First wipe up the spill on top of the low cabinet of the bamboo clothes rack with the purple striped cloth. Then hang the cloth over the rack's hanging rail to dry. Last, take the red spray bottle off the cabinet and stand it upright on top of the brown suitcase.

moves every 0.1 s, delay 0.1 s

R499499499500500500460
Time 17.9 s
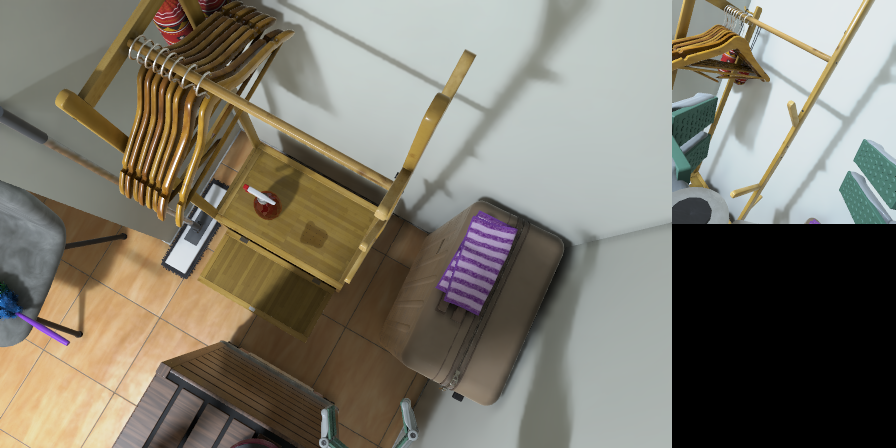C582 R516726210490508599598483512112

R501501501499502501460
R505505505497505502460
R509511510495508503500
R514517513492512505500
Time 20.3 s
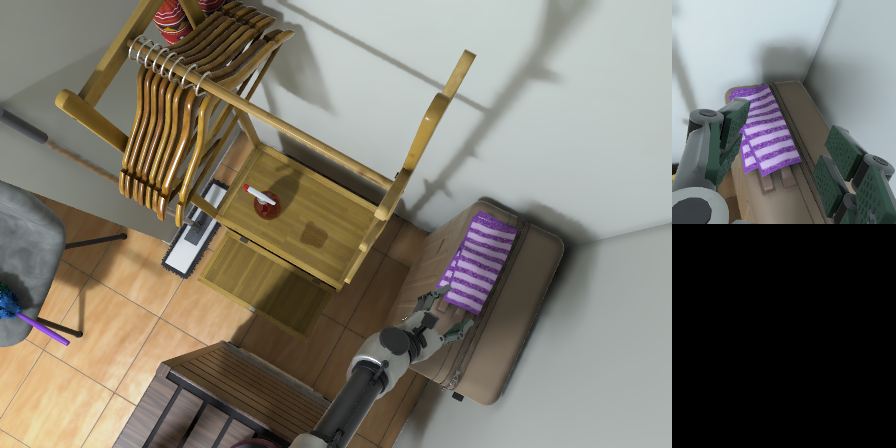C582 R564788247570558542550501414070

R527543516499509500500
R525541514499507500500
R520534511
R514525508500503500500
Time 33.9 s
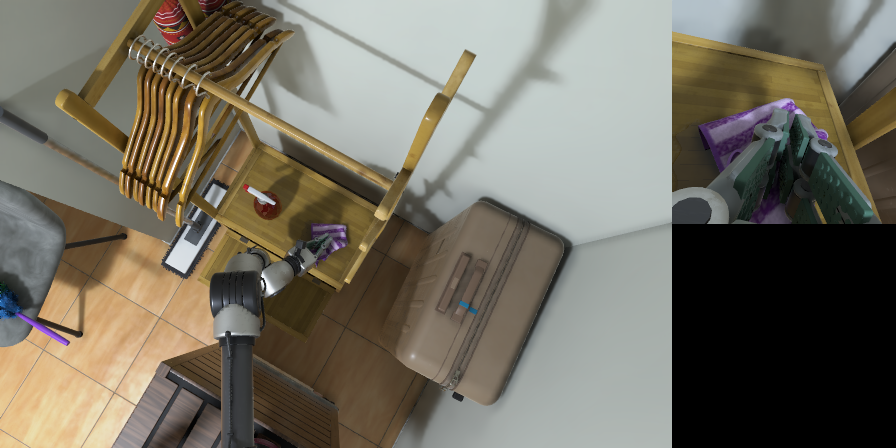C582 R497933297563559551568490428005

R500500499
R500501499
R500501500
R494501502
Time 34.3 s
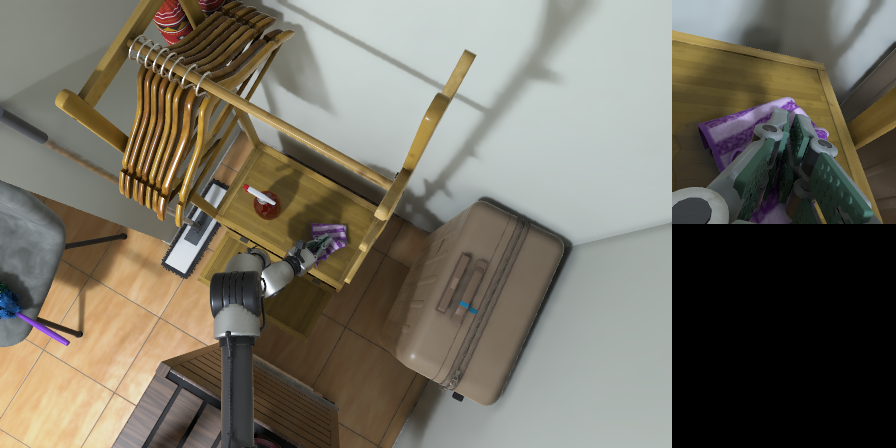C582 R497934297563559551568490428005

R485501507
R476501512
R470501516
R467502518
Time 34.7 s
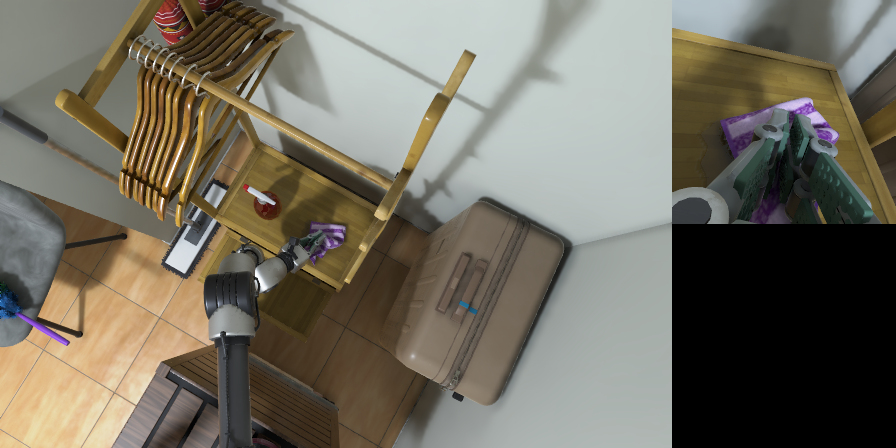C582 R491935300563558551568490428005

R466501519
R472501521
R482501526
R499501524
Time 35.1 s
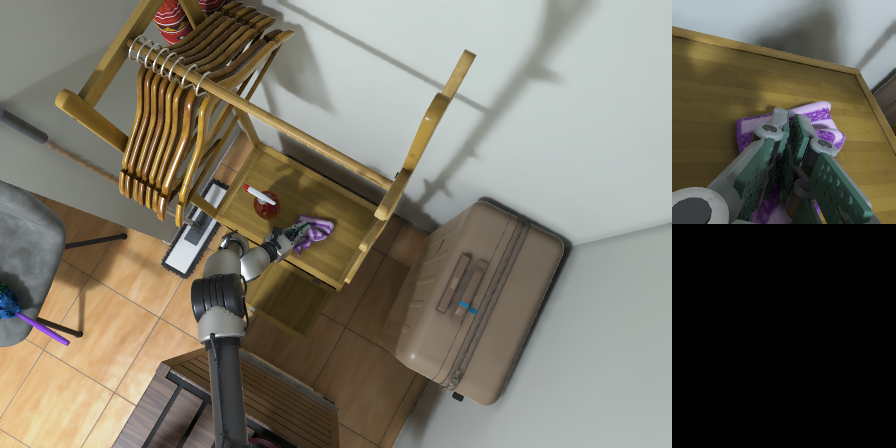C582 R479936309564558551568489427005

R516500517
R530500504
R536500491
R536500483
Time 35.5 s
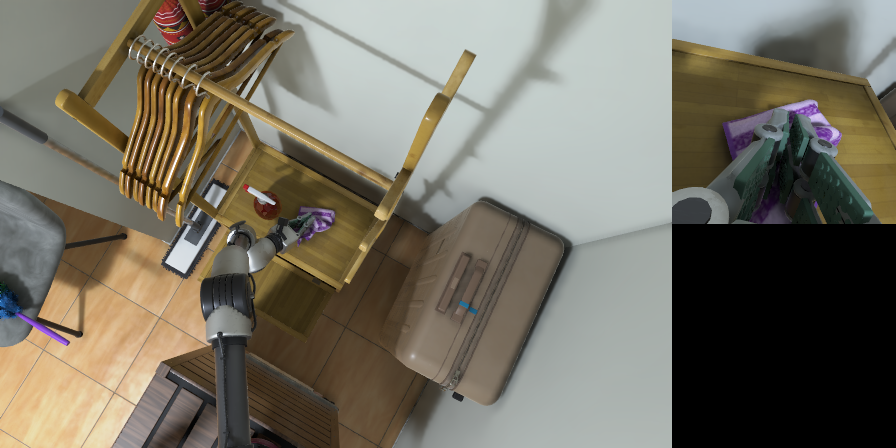C582 R485936314563559551569490428005

R535500480
R530500477
R520500472
R503501476
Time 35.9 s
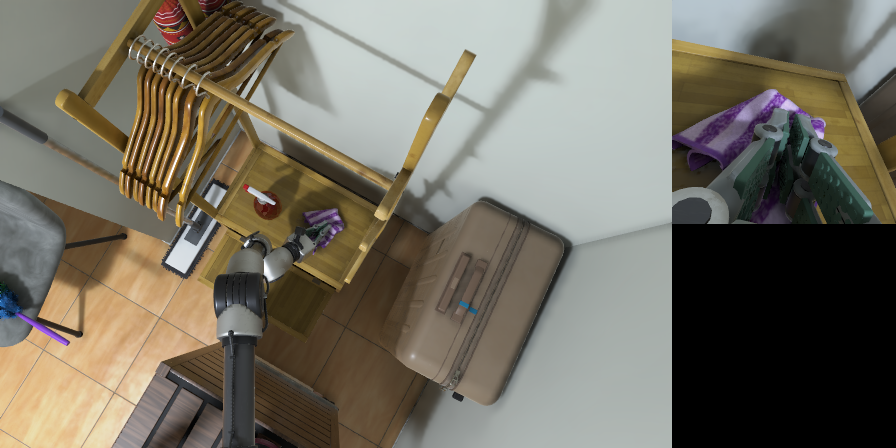C582 R497936306562559552569490428005

R484501488
R470501502
R466500511
R466501516
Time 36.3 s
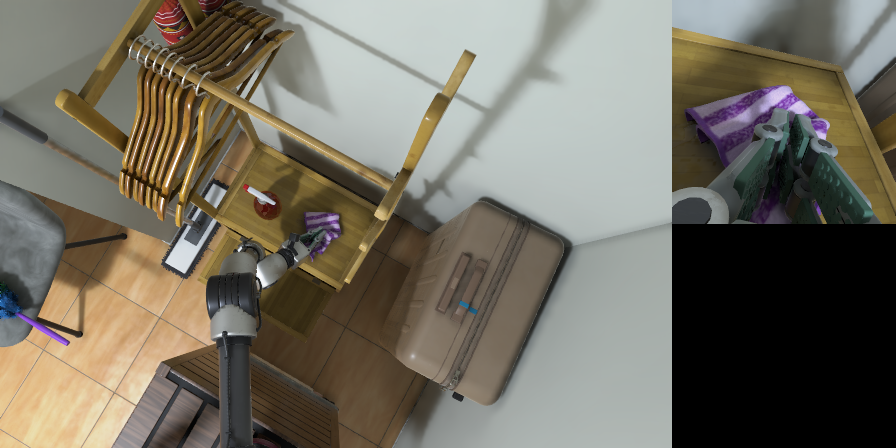C582 R490937303563558551568490428005

R466501518
R475500518
R491500519
R510501511
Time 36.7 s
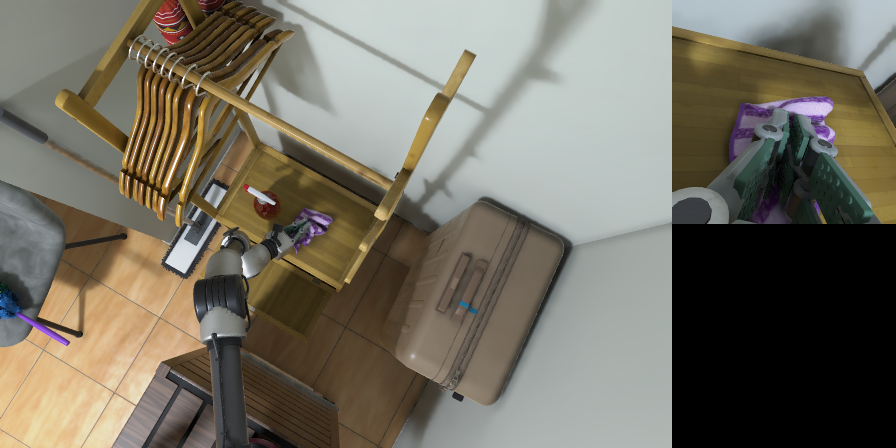C582 R480937311564558551568489428005

R525501498
R533500486
R537501480
R534501480
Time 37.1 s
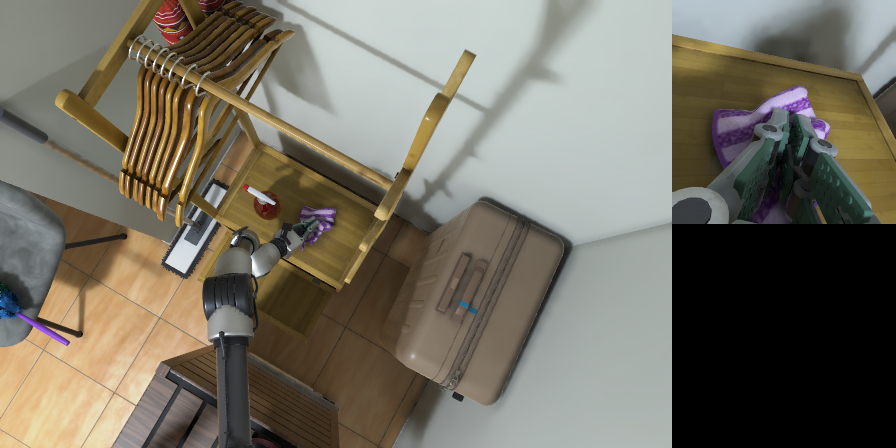C582 R488937310562559552569491428005

R529501483
R520501487
R511501492
hold
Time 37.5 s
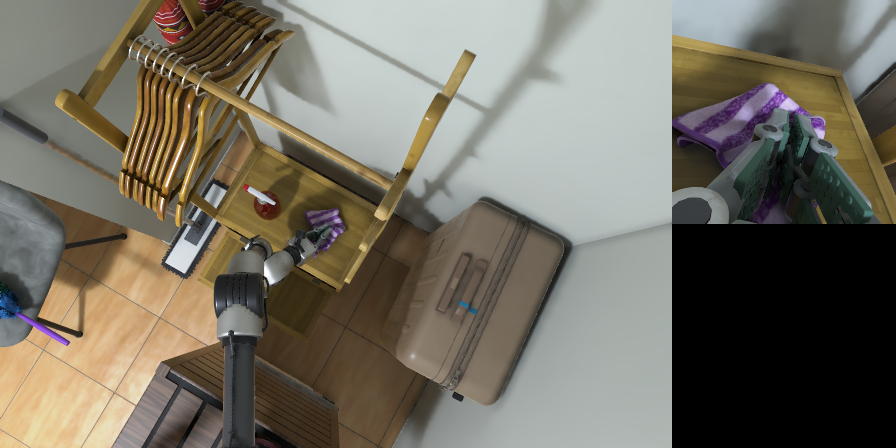C582 R497937305562559552569491428005

hold
hold
R501488499
R502476499
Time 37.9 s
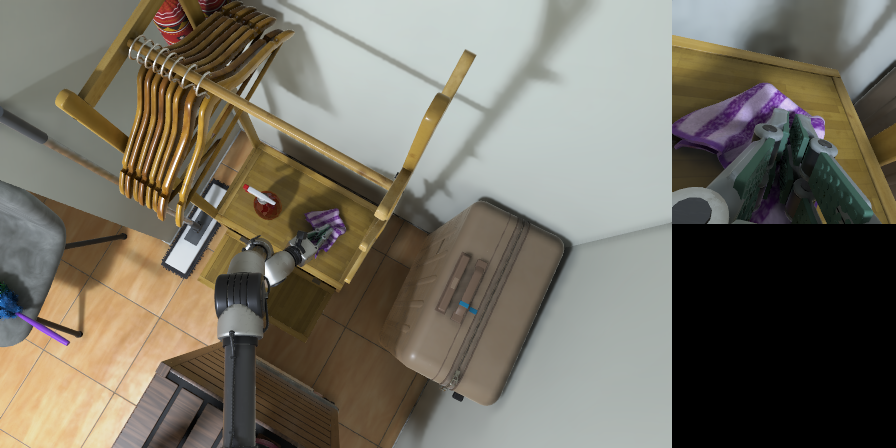C582 R497937304563558552569490428005

R502462499
R501454499
R500446500
R500443499
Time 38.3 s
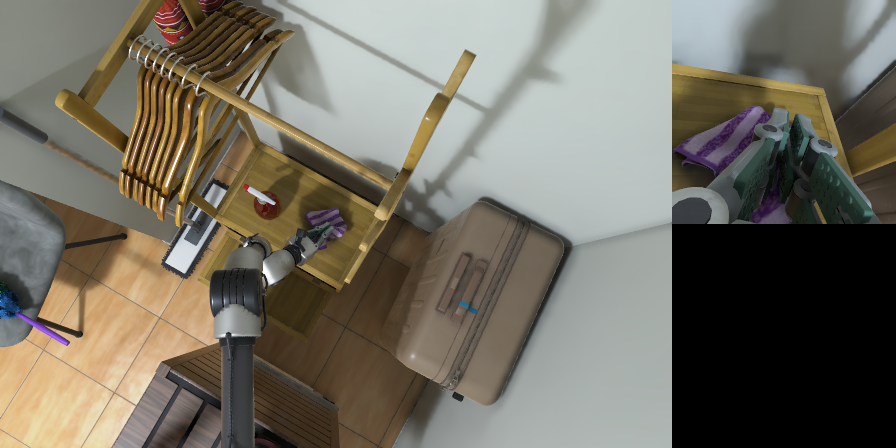C582 R498922304562559552569490428005

R500441497
R499440497500500500500
R499439496
R499439496
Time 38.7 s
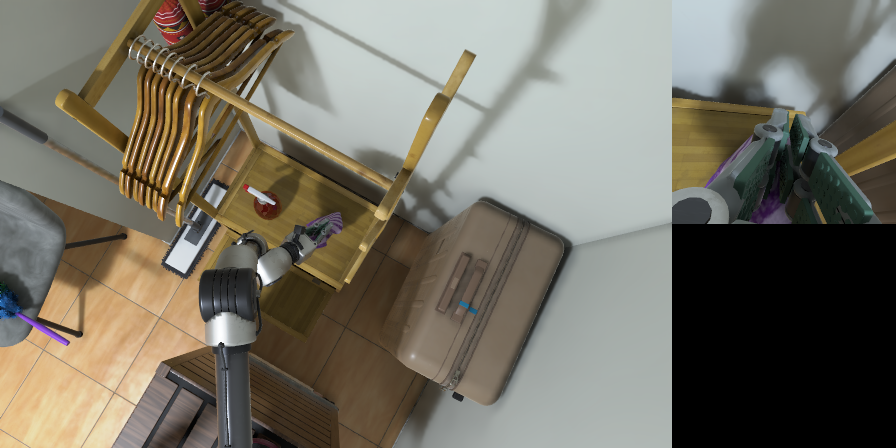C582 R497899304562559552569491428005

R500439495500500500500
R500440495
R499440495500500501500
R498440494500499501500
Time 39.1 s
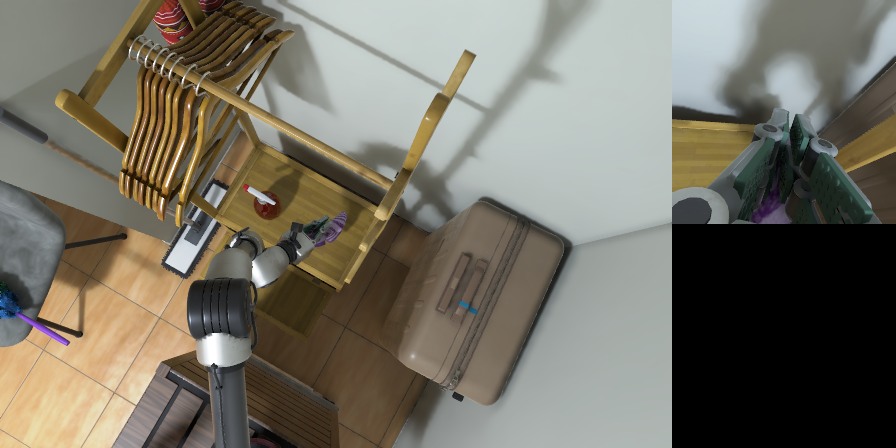C582 R497876302562559552569491428005

R499439494
R499440493
R498440493501500500500
R498440492501499500500
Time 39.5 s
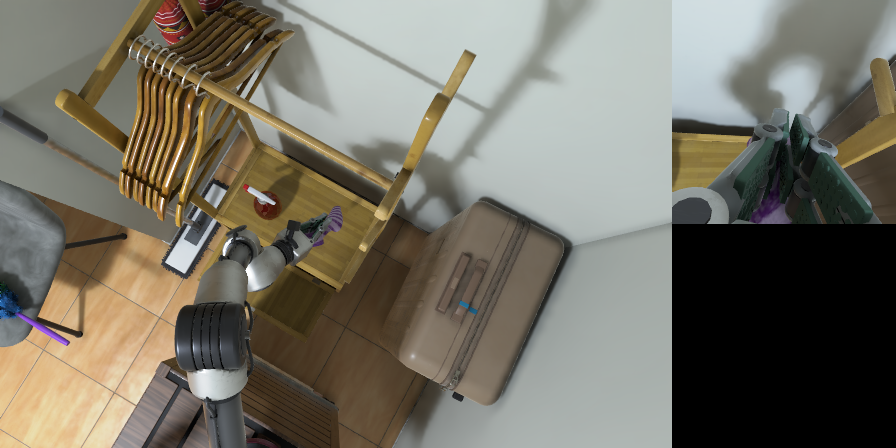C582 R496852300561560553570492429005

R497440492
R497441492501499501500
R496441492
R497440492501499500500
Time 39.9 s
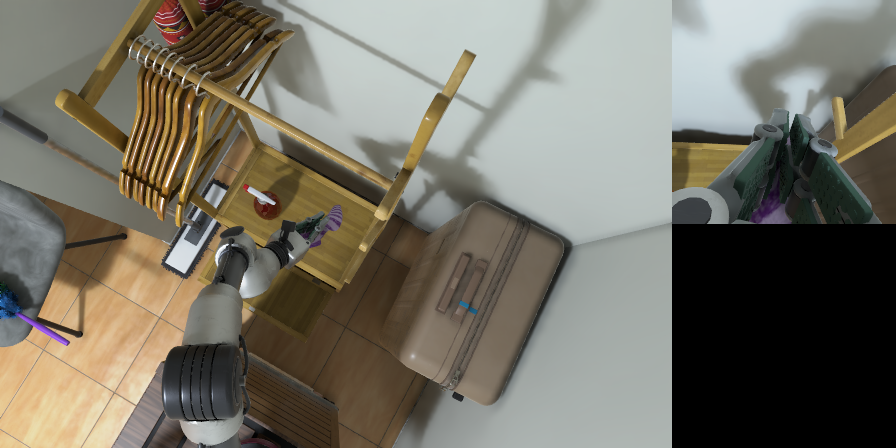C582 R495829297559559554571493430005

R495440492501498500500
R495441492501498500500
R494441492502498500500
R493441492
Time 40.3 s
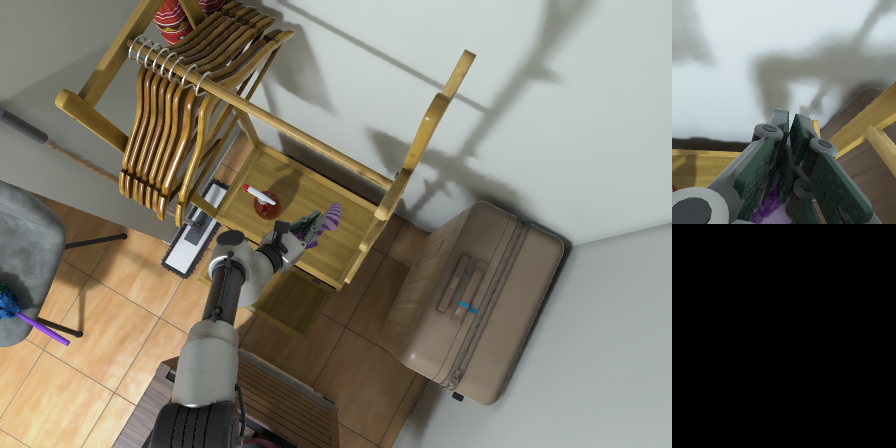C582 R493806295558559556572494431005

R493440491502499499500
R493440491502499499500
R493441491502498499500
R492441492502498500500
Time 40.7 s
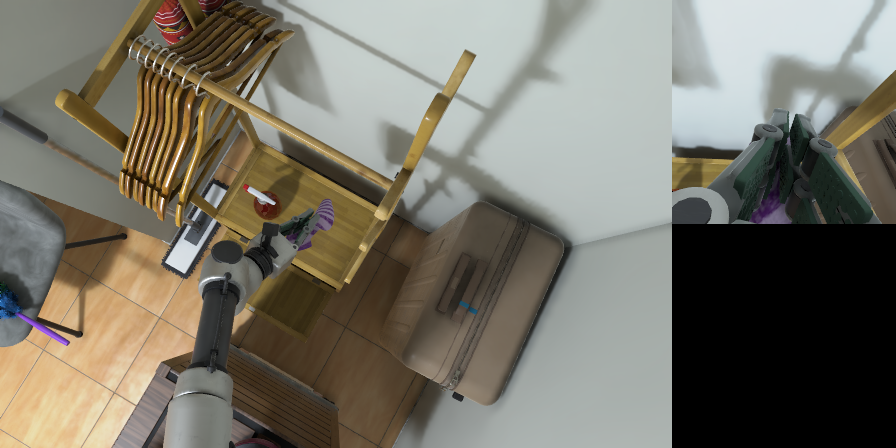C582 R490782292558556559573495432005

R492442491502498500500
R492441491502498500500
R492442491502498500500
R491442491502497500500
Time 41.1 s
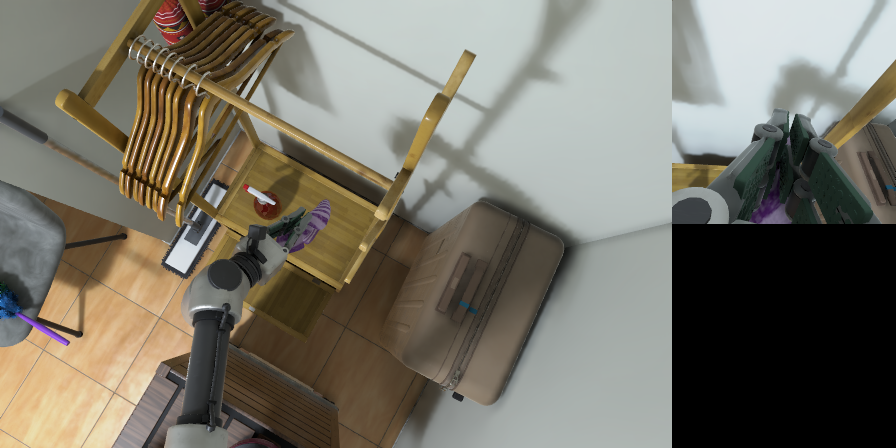C582 R486759289557555562575497434005

R491442491502497499500
R491441491502497499500
R491442491502498500500
R492442491502497500500
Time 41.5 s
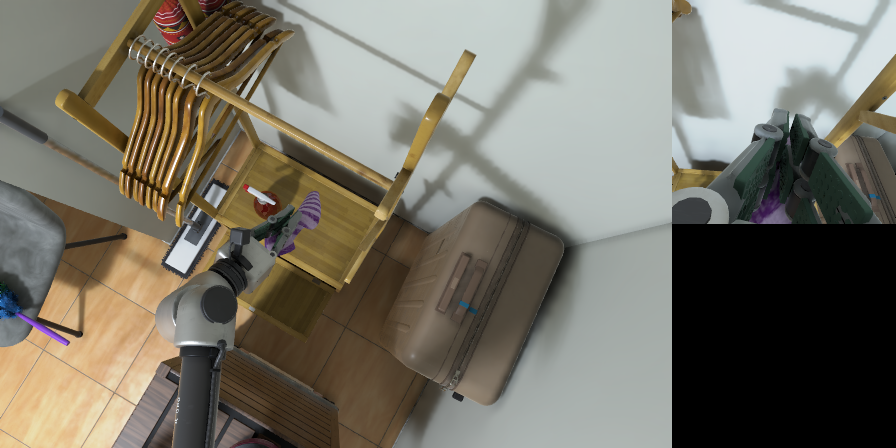C582 R483736286555553565577498437005

R492442491502497500500
R492442490502497500500
R491444490502497500500
R492448491502497499500
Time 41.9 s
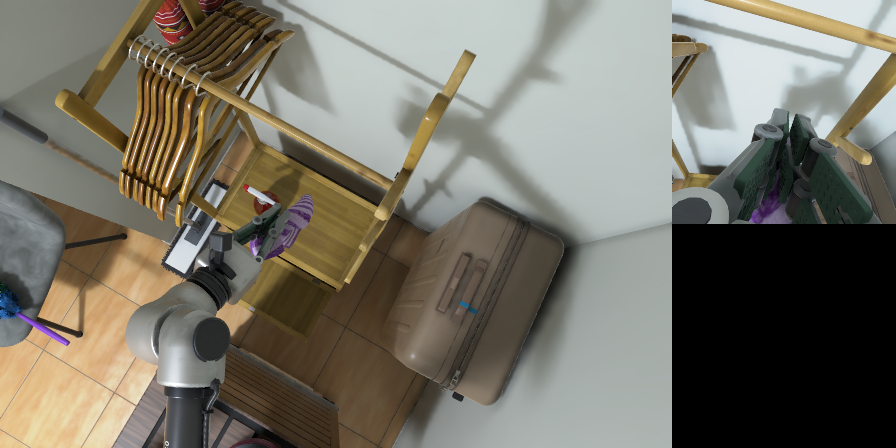C582 R480713283552551568579499439005

R494459492
R495472494501498500500
R497486497
hold
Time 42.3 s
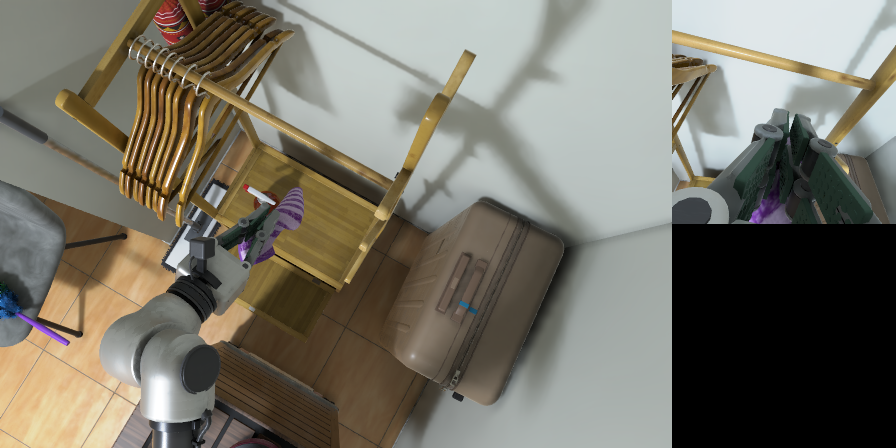C582 R478699280551550570581500441005

hold
hold
hold
R499498498
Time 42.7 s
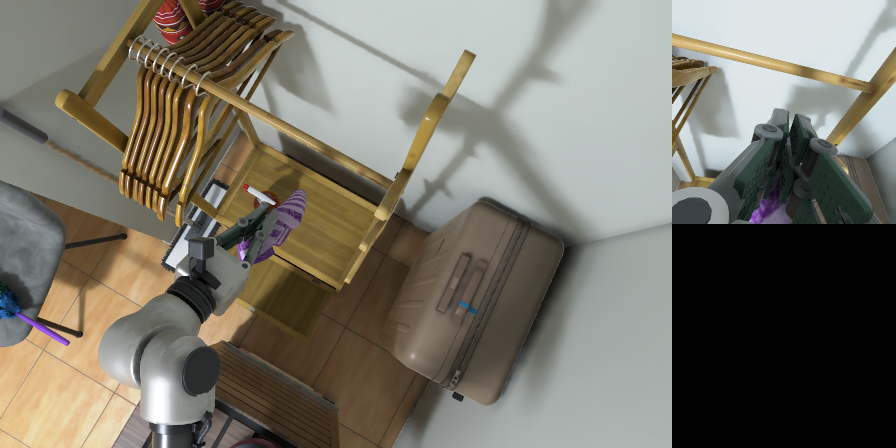C582 R478699280551550570581500442005

hold
R498498497
hold
hold
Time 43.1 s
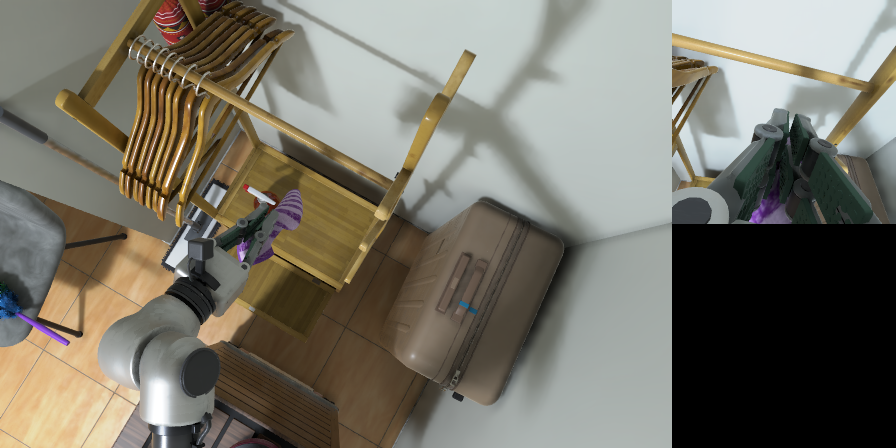C582 R477698280551550570581500442005

hold
hold
hold
hold
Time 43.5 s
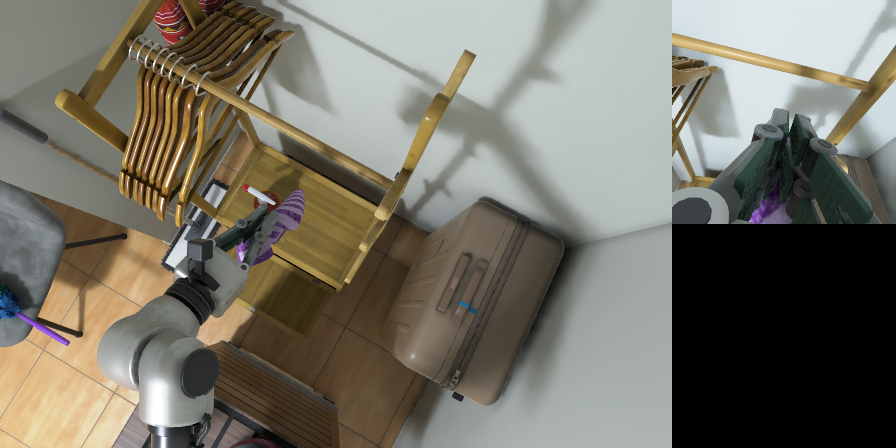C582 R477698280551550570581500442005

hold
hold
hold
hold
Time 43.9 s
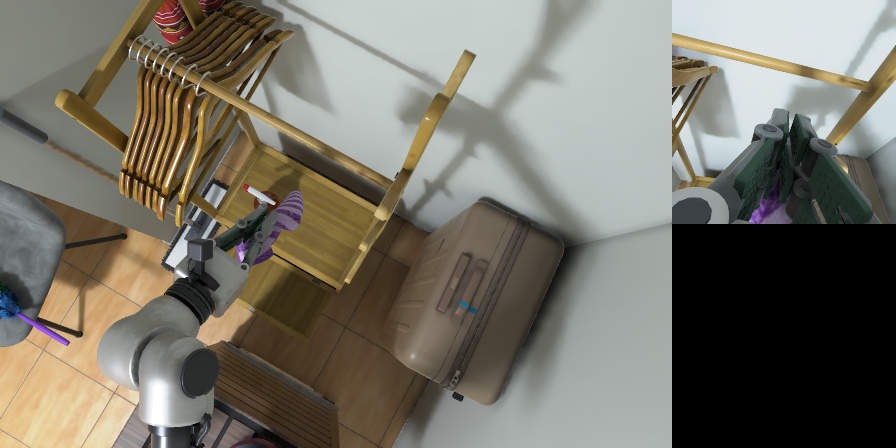C582 R477698280551550570581500442005

hold
hold
hold
hold
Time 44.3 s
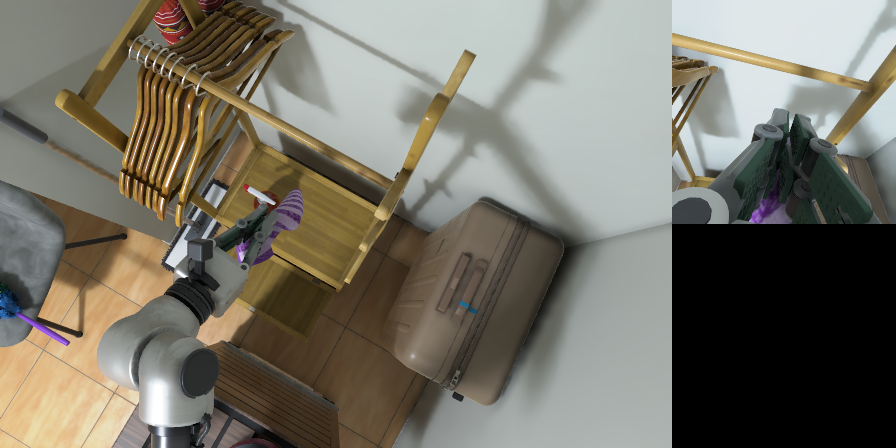C582 R477698280551550570581500442005

hold
hold
hold
hold
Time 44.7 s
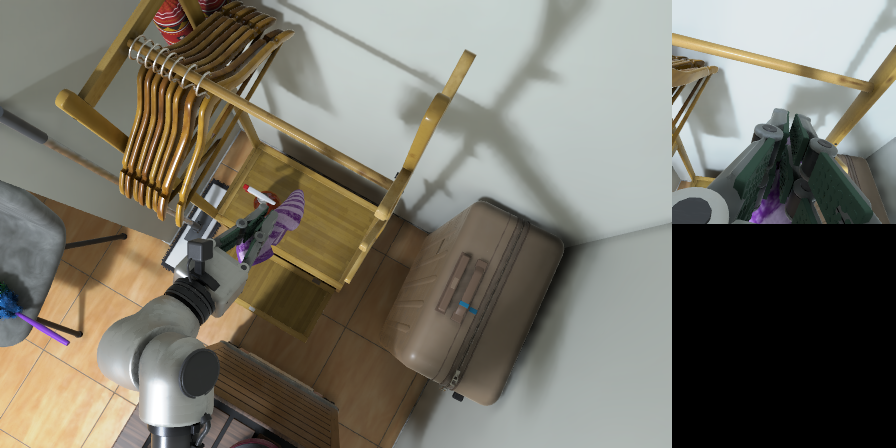C582 R477698280551550570581500442005

R500487502501499499500
R502473505502499499500
R503458508503498498500
R503449509505498497500
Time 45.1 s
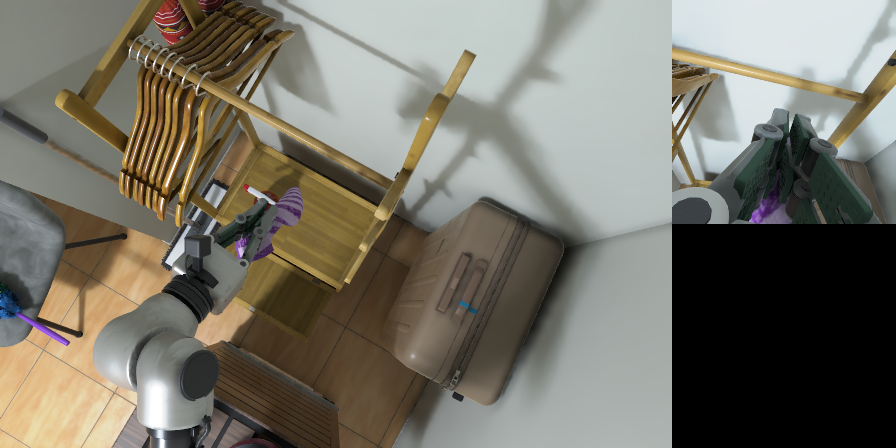C582 R478692281551549571582500442005

R504442510506498496500
R505440511506498496500
R507441514506498496500
R509442517507499496500
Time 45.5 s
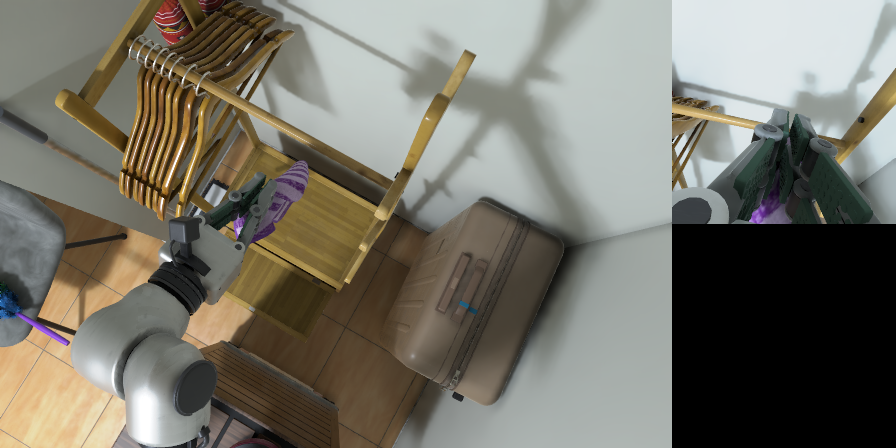C582 R480670286550542575583500444005

R513447524508500495500
R517454531507500495500
R521468540505500496500
R523482544
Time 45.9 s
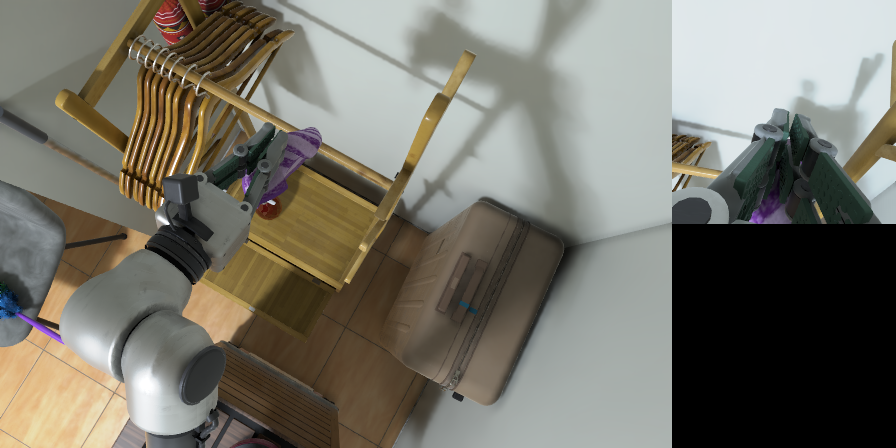C582 R486650297552534578583500445005

R525501545501500499500
R523516539500500500500
R516532527498500501500
R508540513497500502500
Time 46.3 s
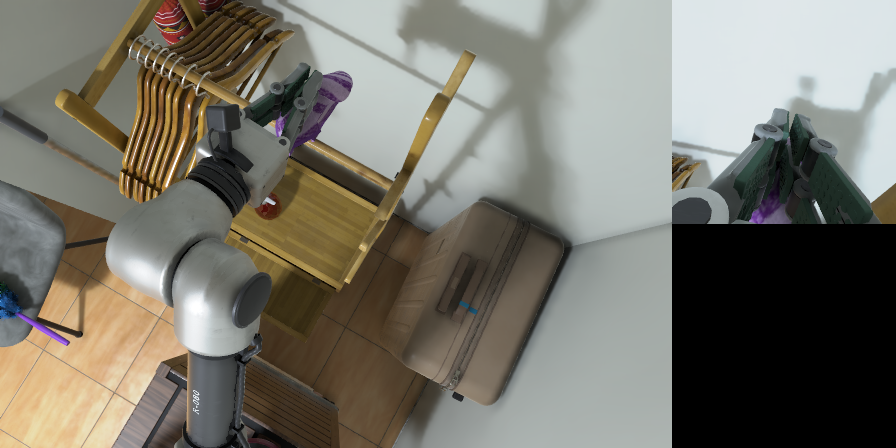C582 R496653314553533578583500444005

R500543500495499503500
R495542492494499504500
R491537485494500505500
R489533481494500505500
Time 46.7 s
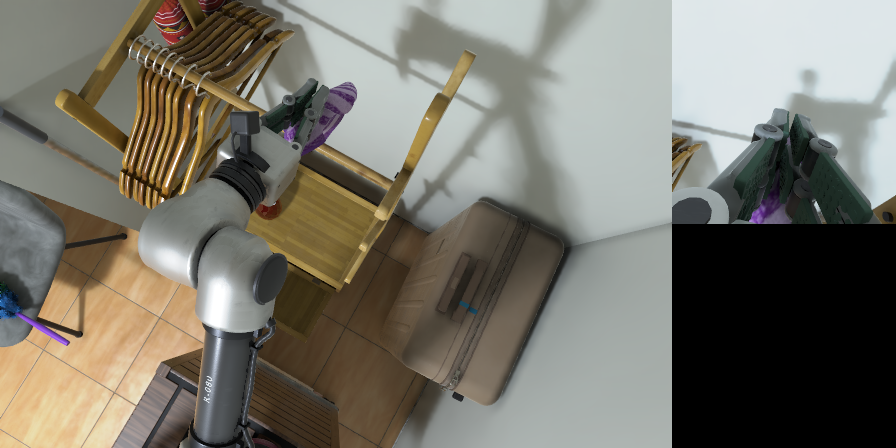C582 R496670314551540576583500445005

R487528478494500504500
R487525477494500503500
R487521477494500503500
R488519478495500503500
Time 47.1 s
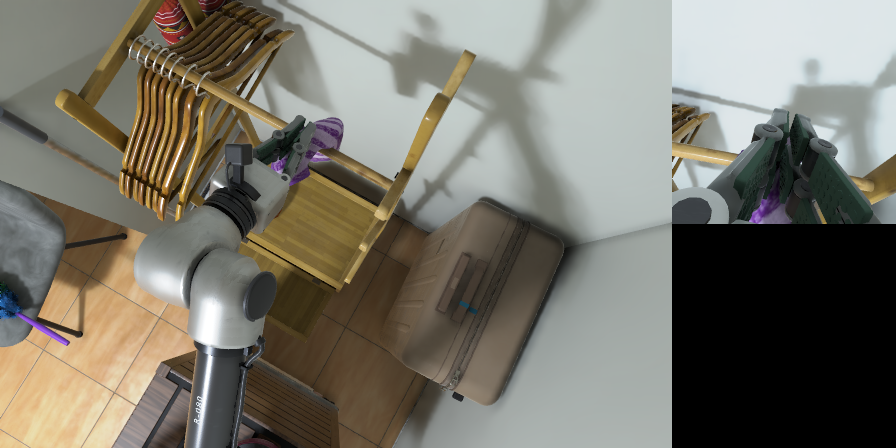C582 R492682305549548573583500444005

R488517479496500503500
R489515480496499503500
R491513482496499502500
R492511485497500502500
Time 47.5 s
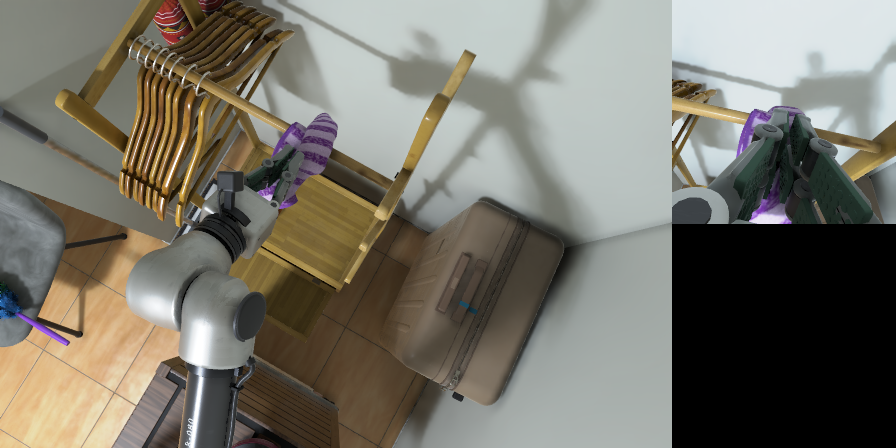C582 R487689298547554570583500445005

R495506490
hold
R499499499
hold
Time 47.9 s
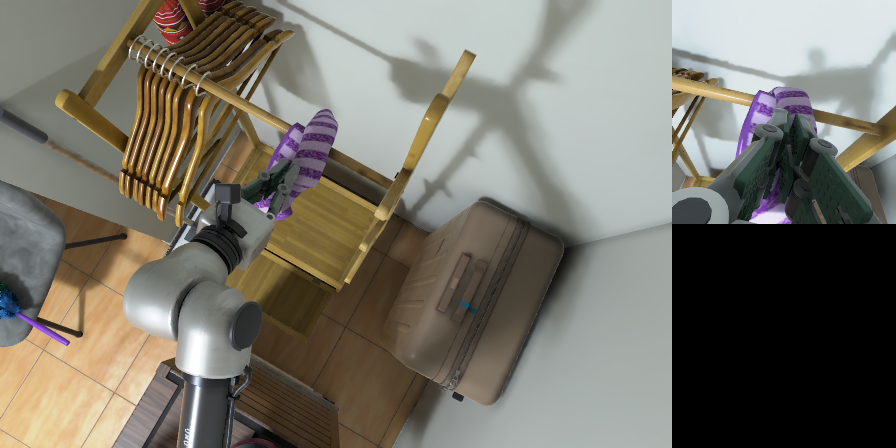C582 R486692295546556569583500444005

hold
hold
hold
hold
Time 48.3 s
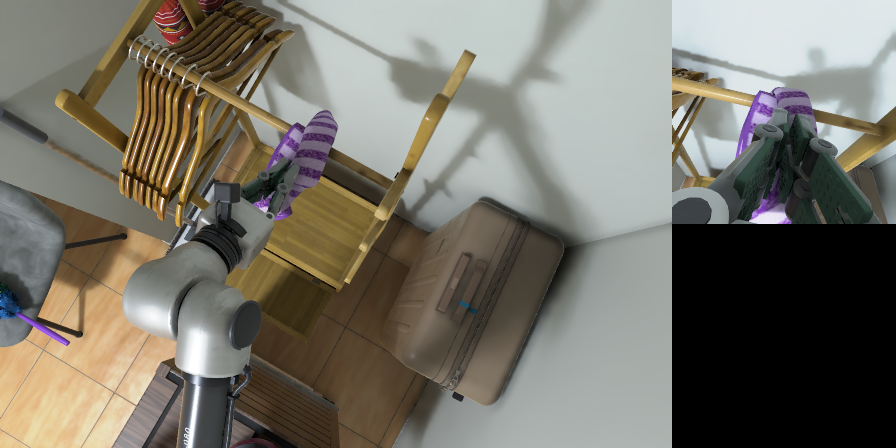C582 R485692295546556569583500444005

hold
hold
hold
hold
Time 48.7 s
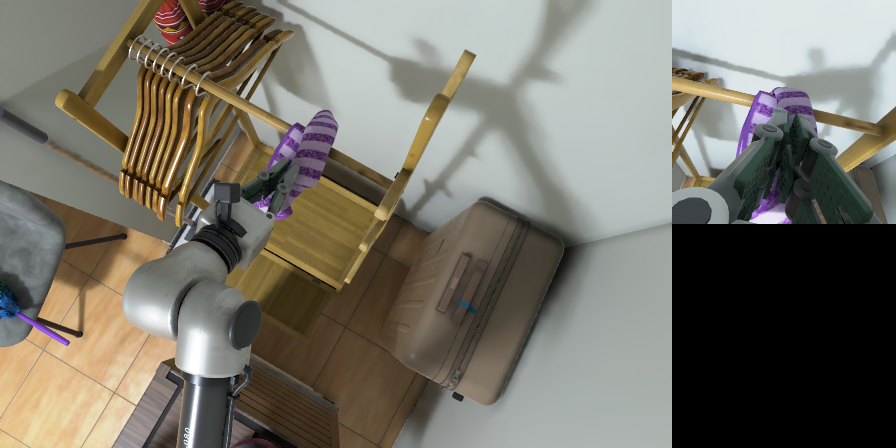C582 R485692295546556569583500444005

hold
hold
hold
R499498498500500500540
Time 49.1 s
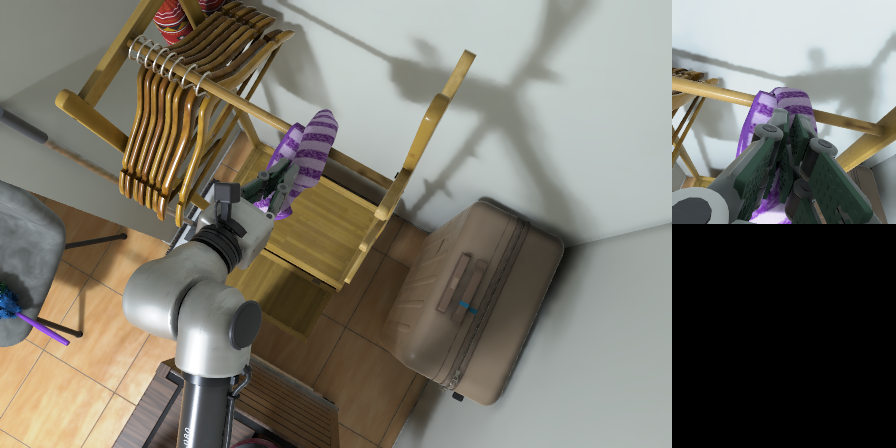C582 R485692295546556569583500444005

R499498498500500500540
R499498498500499500540
R499499499500499500540
R500499499500500500540
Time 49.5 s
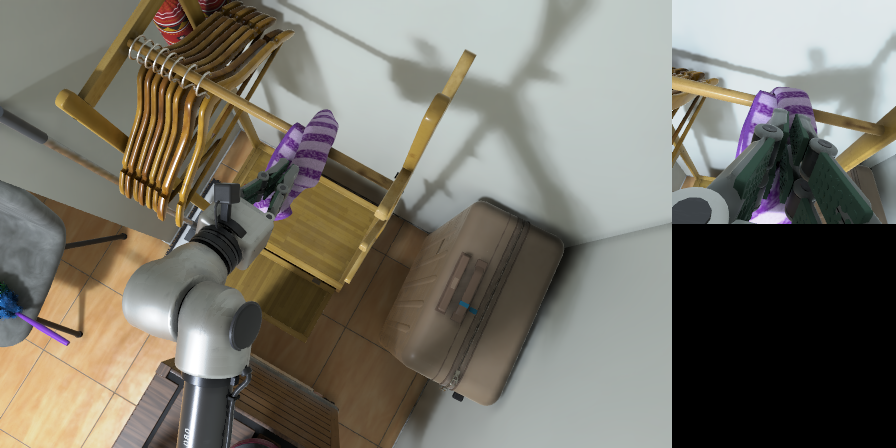C582 R485692295546556569583500445009

R500499499500500500540
R499498499500500500540
R499498499500500500540
R499498499500500500540
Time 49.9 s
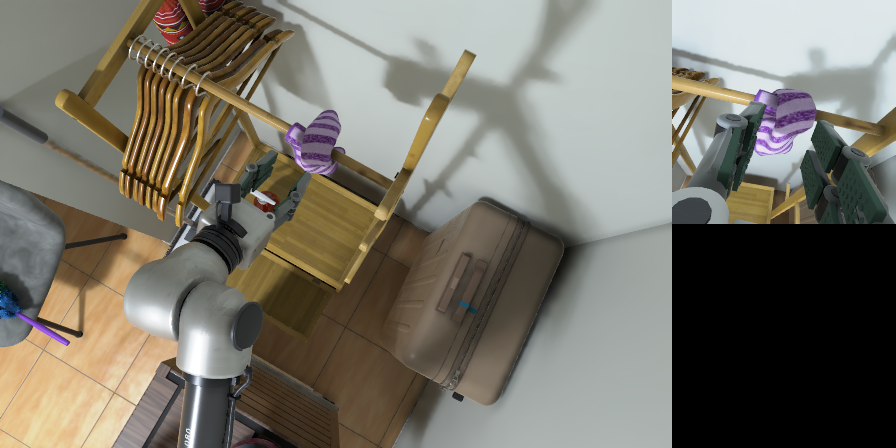C582 R485692295546556569583500445045

R499499499500500500540
R499499498500500500540
R499499498500500500524
hold
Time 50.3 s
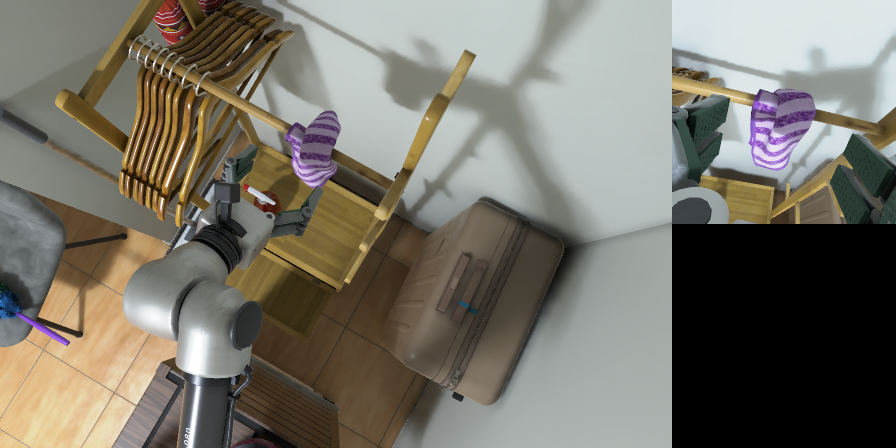C582 R485692295546556569583500445108

R500498499
R497499495
R491500486
R484503474
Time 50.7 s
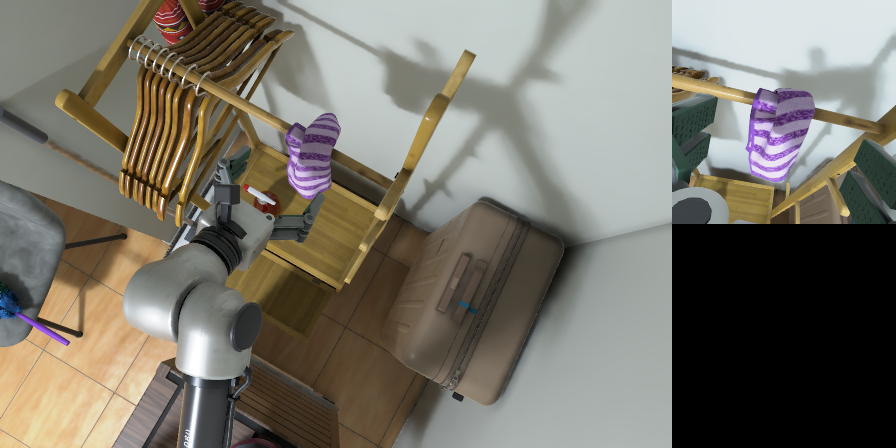C582 R485692294546556569583500445112

R478509463500499500500
R476518459500498500500
R476529461499496500500
R478541468499495501500
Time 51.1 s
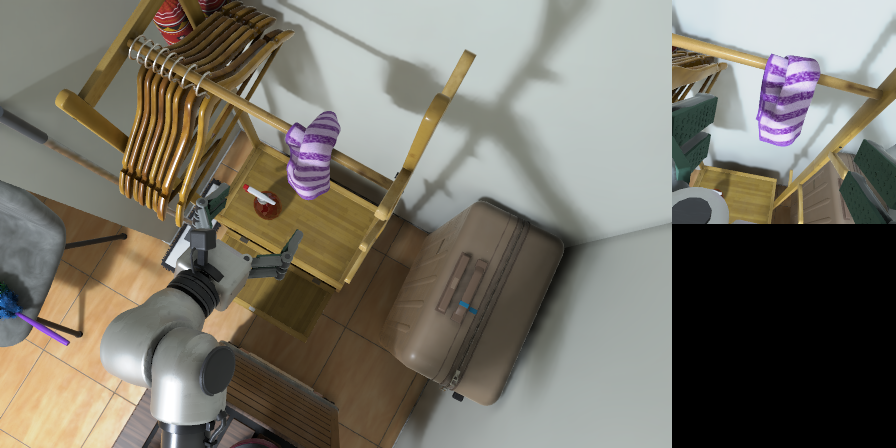C582 R476697280545555570584500446112

R480549477498493501500
R483553484498492501500
R486556491498491501500
R488556495499491502500
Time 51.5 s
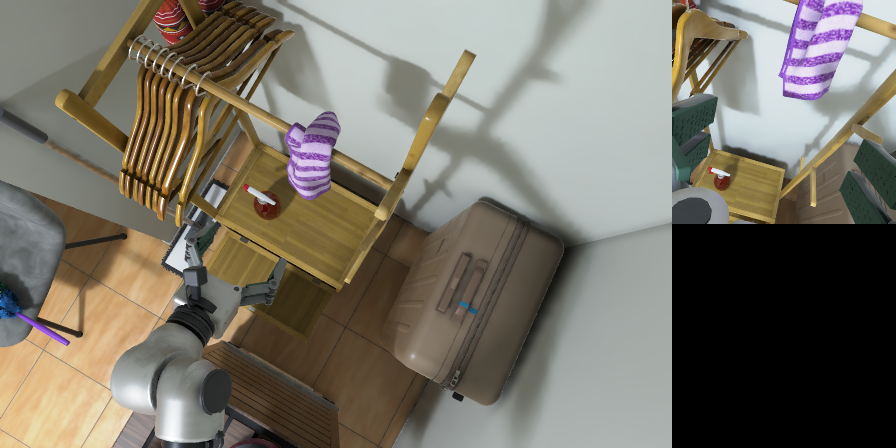C582 R469718272538557573589500455112

R490557498499491502500
R491557500499491501500
R492558502499491501500
R493558504499491501500
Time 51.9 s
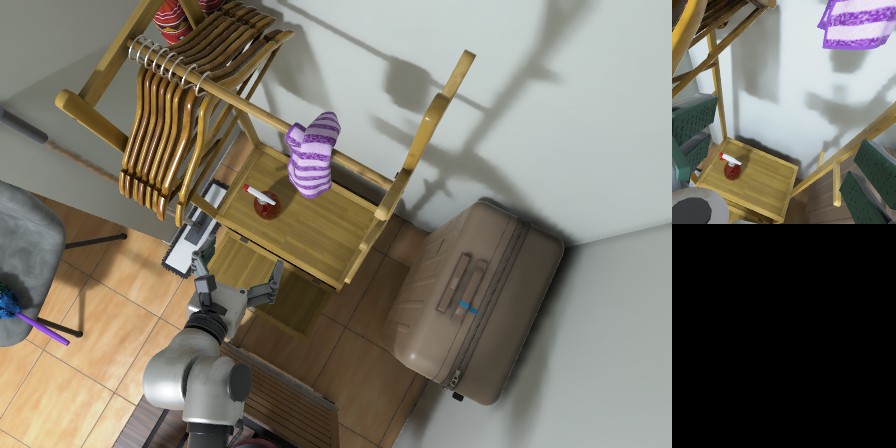C582 R465741271527558577594501466112

R494557505499492501500
R493557506500492501500
R494558506500492501500
R493559506500491501500
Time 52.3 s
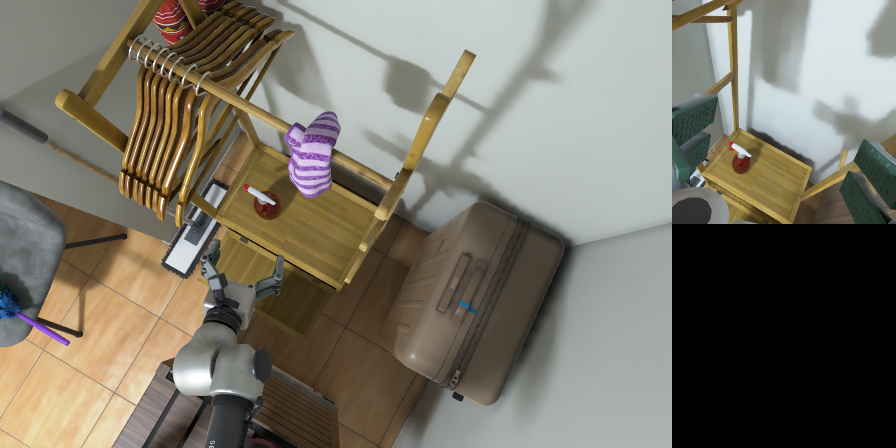C582 R463765273517559579597502477112

R493558507500491501500
R494558507500492501500
R495558507500493500500
R495558507500493500500
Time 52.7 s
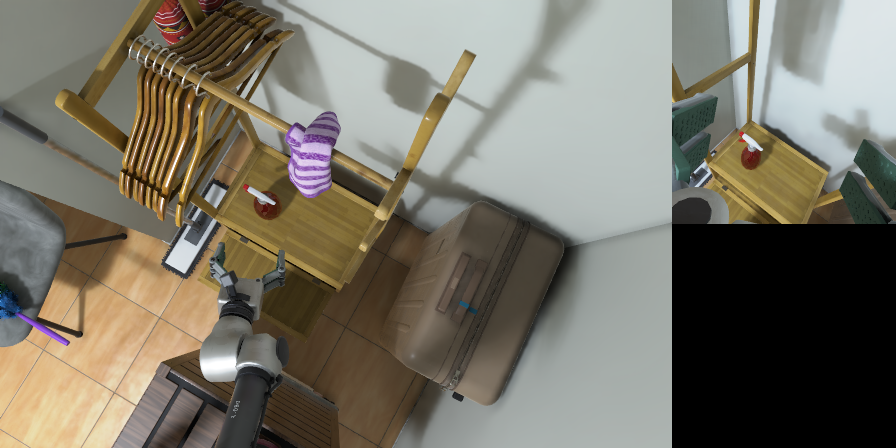C582 R461788276507559580599504488112

R495558508500493500500
R495558508501493501500
R495558508501493501500
R495558507501494500500
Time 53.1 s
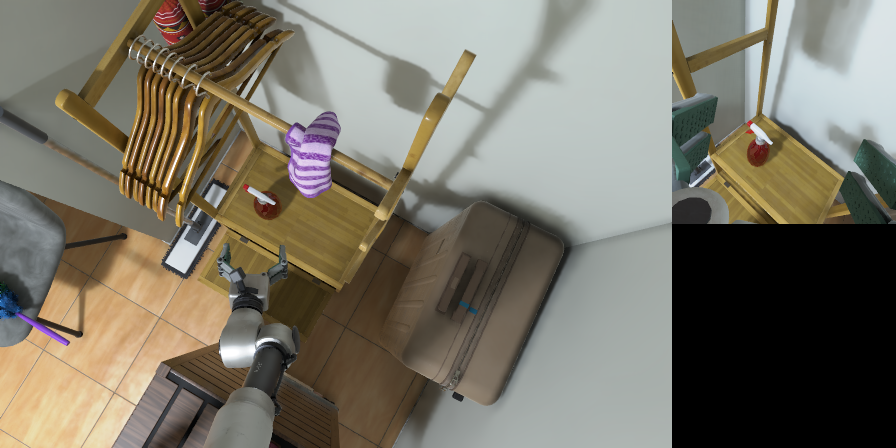C582 R459812280499559581600504498112

R495558507502494500500
R495558507502494500500
R495558507502495500500
R495557508502495499500
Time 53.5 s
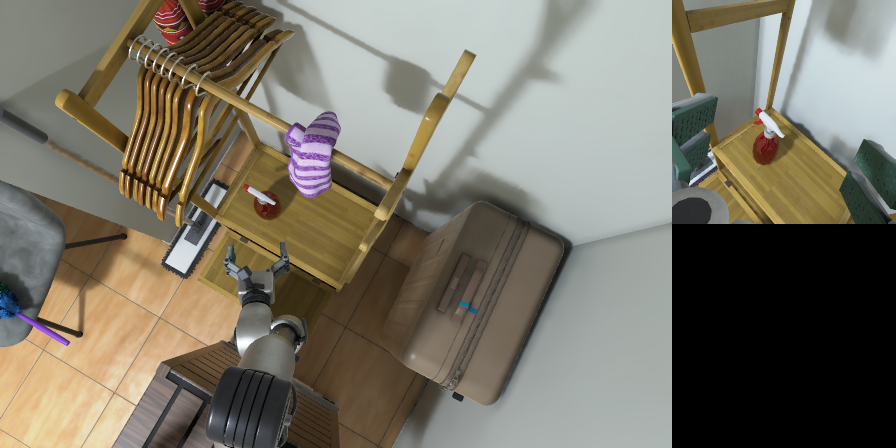C582 R457836283493557582600504506112

R495557508502496499500
R496556510503496499500
R496556511503497499500
R497556512503497499500
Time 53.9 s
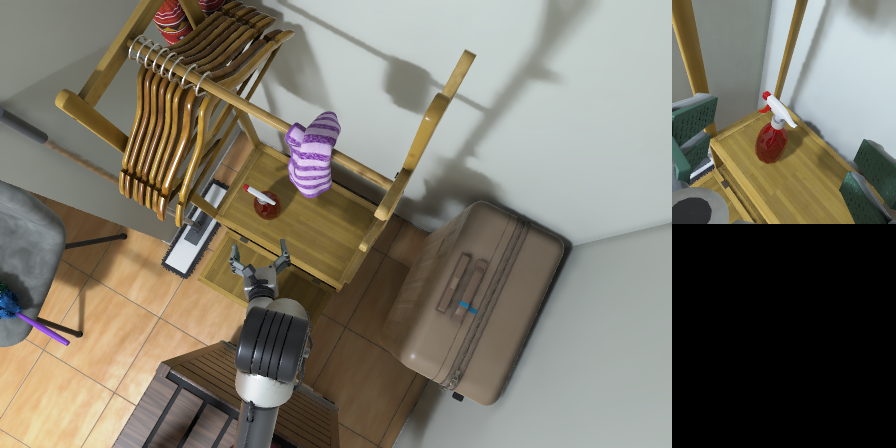C582 R455859287489554583599502512112

R497556513503497499500
R498556515503497499500
R499554518503498499500
R500552520503498500500
